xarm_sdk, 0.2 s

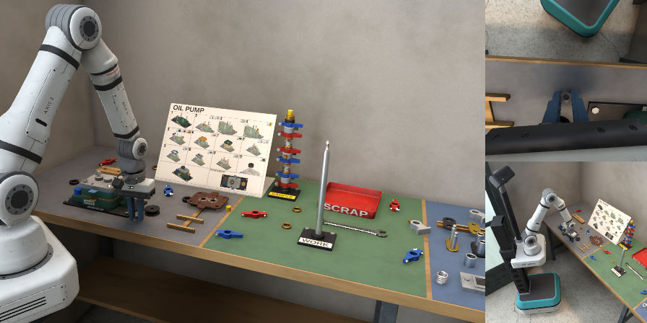R 432 135 823, 1 0 -100, -61 79 -1, 16. Base. Camera -112 -967 1459, 62 70 -35, 76 -65 3
arm.set_servo_cartesian([432.4, 135.1, 822.8, -179.7, 0.1, -142.1])
arm.set_gripper_position(124)
base.move(0.0, 0.0, 0.0)

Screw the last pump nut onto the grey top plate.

arm.set_servo_cartesian([431.7, 137.2, 851.6, -180.0, -0.2, -140.1])
arm.set_gripper_position(0)
